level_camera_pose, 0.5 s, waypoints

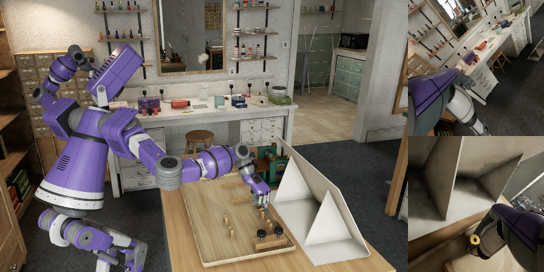R 200 699 995, 0 100 0, 66 0 -75, 9, tips 15 29 124, 15 62 125, 7 44 67, -10 42 59. L -641 375 1743, 0 100 0, -18 0 -98, 96, tips 15 12 123, 21 -106 124, 4 -106 125, -13 -107 122. Base. Camera 1580, -1 37 93, 100 2 0
R550675499500600500566500425009t500500500i500500500m500500500r500500500 L340594686500600500482500402096t500500500i500500500m500500500r500500500 B500500500

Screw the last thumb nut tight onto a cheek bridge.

R548662511500600500579500439000t501512497i502490497m500501495r500501497
